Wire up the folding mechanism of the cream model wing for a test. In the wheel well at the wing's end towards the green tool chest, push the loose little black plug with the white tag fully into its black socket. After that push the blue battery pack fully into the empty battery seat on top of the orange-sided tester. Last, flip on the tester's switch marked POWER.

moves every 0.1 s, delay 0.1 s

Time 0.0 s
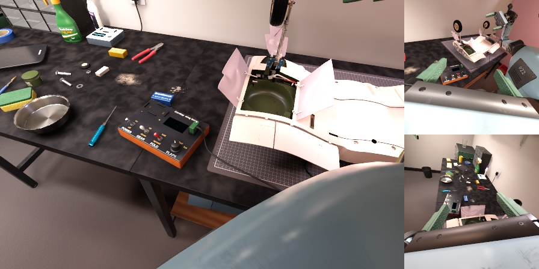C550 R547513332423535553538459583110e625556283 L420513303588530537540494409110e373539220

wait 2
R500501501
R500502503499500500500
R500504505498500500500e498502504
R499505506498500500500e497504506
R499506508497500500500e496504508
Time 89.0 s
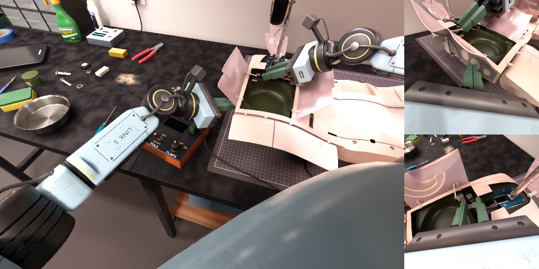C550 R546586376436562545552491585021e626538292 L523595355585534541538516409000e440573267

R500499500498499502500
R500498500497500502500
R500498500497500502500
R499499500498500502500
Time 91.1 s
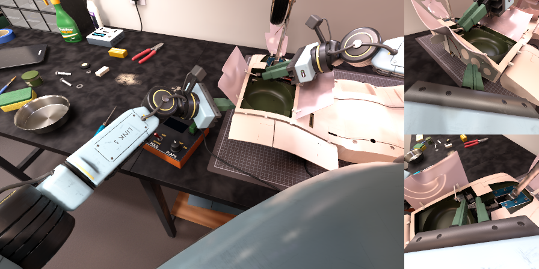C550 R545586376432558544552497585021e626539292 L523595355584534541538516409000e440573267

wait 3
R500500500 L501500500
L501501500
R500501500
R499501500 L501501500
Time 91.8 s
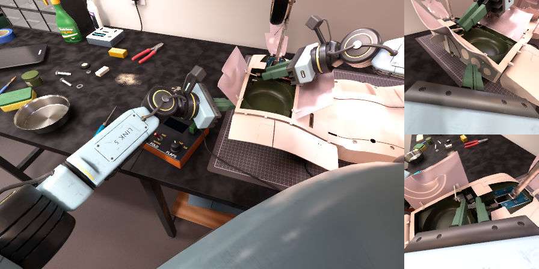C550 R545586376431558544552497585021e626539292 L523595355585534541538516409000e440573267

R499501500 L501501500
L501501500
R500501500
R500500500
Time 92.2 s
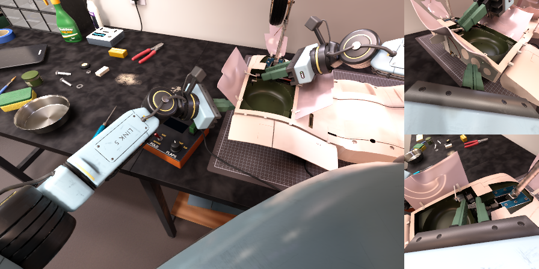C550 R545586376431558544552497585021e626539292 L523595355584534541538516409000e440573267

hold
hold
hold
R500500500498500501500
R500500500495500502500
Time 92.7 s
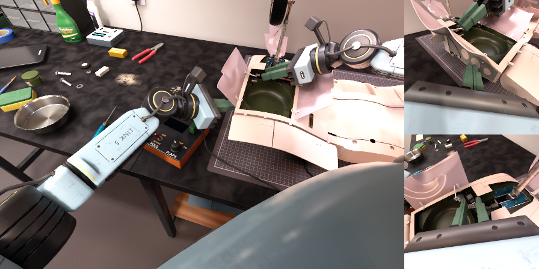C550 R545586376431558544552497585021e626539292 L523595355584534541538516409000e440573267

R500499501494500502500
R500499500494500502500
R500499500494500503500
R499499500494500503509
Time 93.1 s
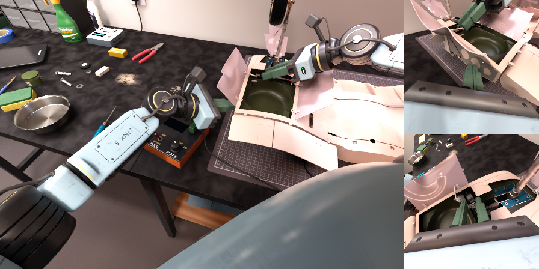C550 R545586376430560538552506585021e625539293 L523595355584534541537516409000e440573267

R499499501496499502509
hold
R499499500500500500500
hold
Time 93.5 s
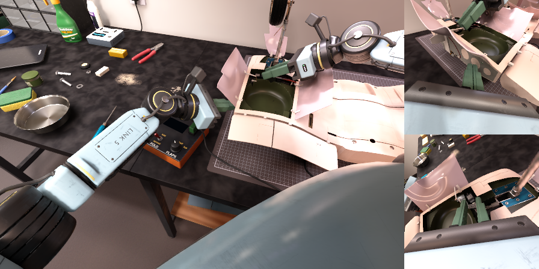C550 R545586376428560535551512585021e625539294 L523596355584535541538516409000e440573267

hold
R499499500502500500500e500503499
R499499500503500499500e501504497
R500499500504500498500
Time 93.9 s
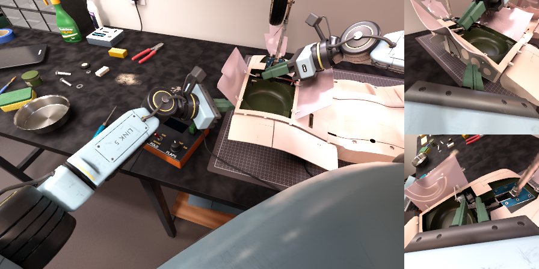C550 R545586376429560536552510585021e625539294 L523595355584534541538516409000e440573267

R500499500504500498500
R500499500504500499500
R500499500504500499500
R500499500503500499500
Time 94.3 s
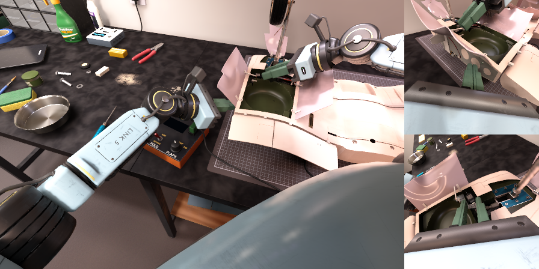C550 R545586376430560539552504585021e625540293 L523595355585534541538516409000e440573267

hold
hold
hold
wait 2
R500499500503500499500
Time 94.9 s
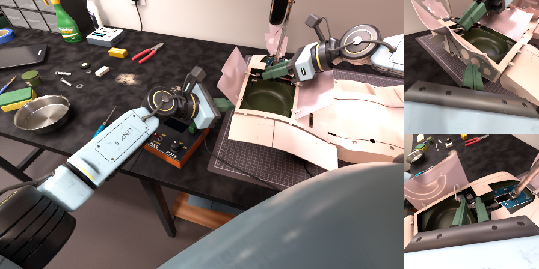C550 R545586376431560541552502586021e626540293 L523595355585534541538516409000e440573267

R500499500505500498500
R500498500506500498500
R500499500505500498509
R500499500503500499509
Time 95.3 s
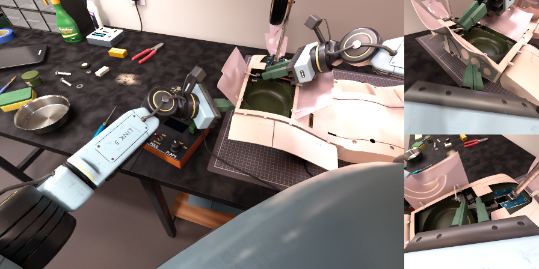C550 R545586376432559544552495586021e626540292 L523595355585534541538516409000e440573267

R500499500501500500509
R500501499500500500497
hold
R501501500500500500497
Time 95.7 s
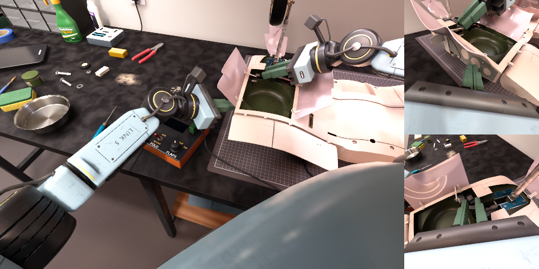C550 R545585376433558546551493585017e626539291 L523596355584535541538516409000e440573267

R501500500
R500500500500500500497 L500500500
hold
R500500500500500500497
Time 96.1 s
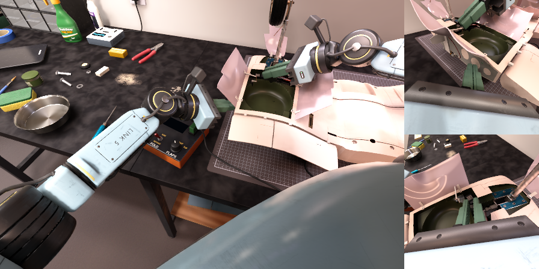C550 R545586376433558546552493585011e626539291 L523596355584535541537516409000e440573267

hold
R500500500500500500497
R500500500500500500507
hold
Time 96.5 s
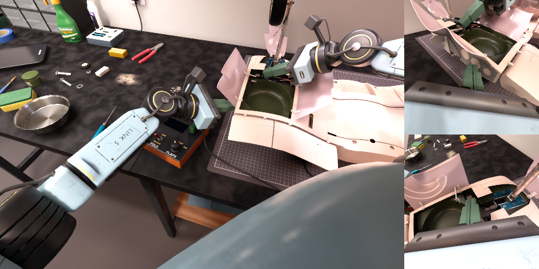C550 R545585376433558546552493585000e626539291 L523596355585534541537516409000e440573267

hold
hold
R500500500500500500506
hold
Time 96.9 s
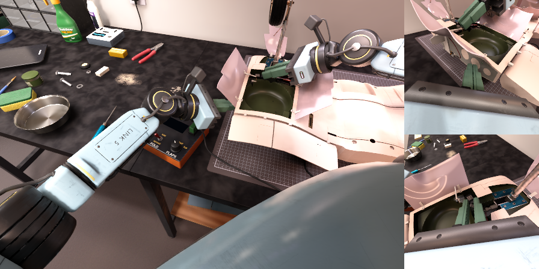C550 R545586376433558546552493585018e626539291 L523596355585534541537516409000e440573267

R500500500500500500507
hold
hold
hold
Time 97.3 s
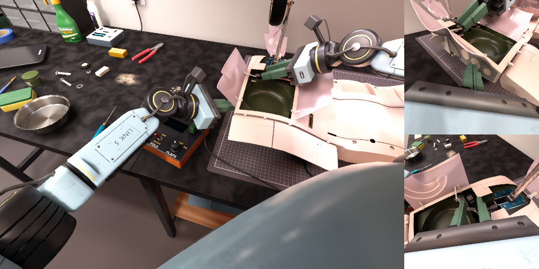C550 R545586376433558546552493585025e626539291 L523596355585534541537516409000e440573267

hold
R501497500499500500500
R501494500498501499500
R501495500495501498500
R500499499492502497500
